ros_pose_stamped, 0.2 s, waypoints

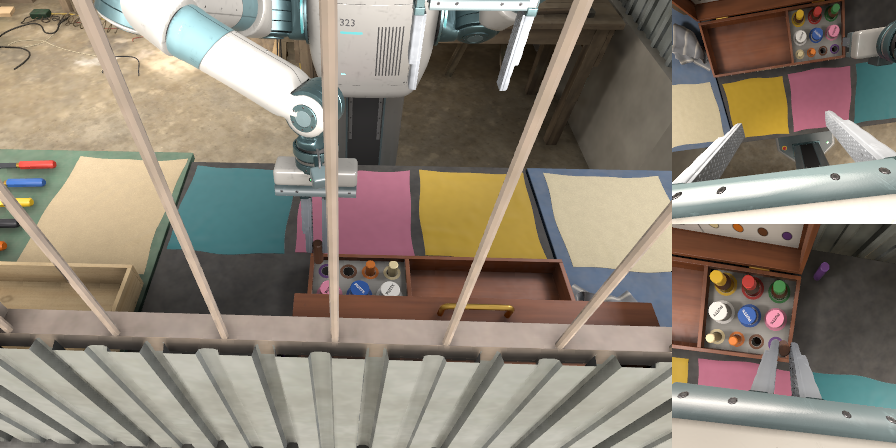R 646 -99 127, 21 -1 -98, -1 -100 1, 17. L 509 119 375, 0 0 -100, 0 -100 0, 128. Base. Camera 1144 -45 784, -64 -3 -77, -3 100 -1
right_pose: {position: {x: 0.6463, y: -0.0991, z: 0.1269}, orientation: {x: 0.995, y: -0.004, z: 0.103, w: 0.004}}
right_gripper: {position: 0.0171}
left_pose: {position: {x: 0.5091, y: 0.1193, z: 0.3749}, orientation: {x: -1.000, y: 0.000, z: 0.001, w: 0.000}}
left_gripper: {position: 0.1280}
base: {forward: 0.0000, left: 0.0000, turn_left: 0.000}

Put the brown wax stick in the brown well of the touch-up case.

right_pose: {position: {x: 0.6392, y: -0.0472, z: 0.1099}, orientation: {x: 0.994, y: -0.003, z: 0.107, w: 0.003}}
right_gripper: {position: 0.0144}
left_pose: {position: {x: 0.5090, y: 0.1196, z: 0.3748}, orientation: {x: -1.000, y: 0.000, z: 0.000, w: 0.000}}
base: {forward: 0.0000, left: -0.0001, turn_left: 0.000}
